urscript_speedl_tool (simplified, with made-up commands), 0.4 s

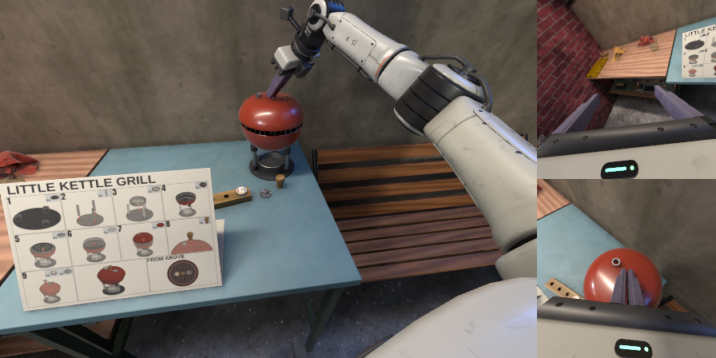R 11 228 696, -43 77 47, 74 0 68, 5. L -523 81 -218, -66 50 57, 75 37 55, 128. Base. Head -27 40. Camera 516, 0 64 77, 100 0 0

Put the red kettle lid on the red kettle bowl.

right: speedl(in_tool([-0.035, 0.001, 0.042, -0.02, -0.01, 0.03]), a=5)
right: rq_move(255)
left: speedl(in_tool([0.000, 0.000, 0.000, 0.00, 0.00, 0.00]), a=5)
left: rq_move(0)
set_base([0.000, 0.000, 0.000])
set_head([0.00, 0.00])
